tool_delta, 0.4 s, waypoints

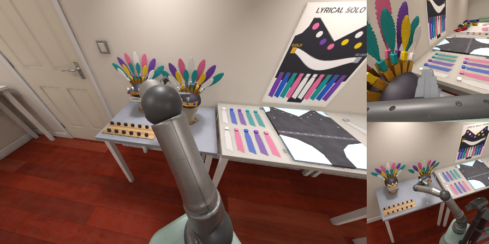R 27 334 645, 92 17 35, 35 0 -94, 0. Base. Head -27 40. Camera 612, 0 64 77, 100 0 0

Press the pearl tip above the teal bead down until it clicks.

R482500504500500500501 B500500500
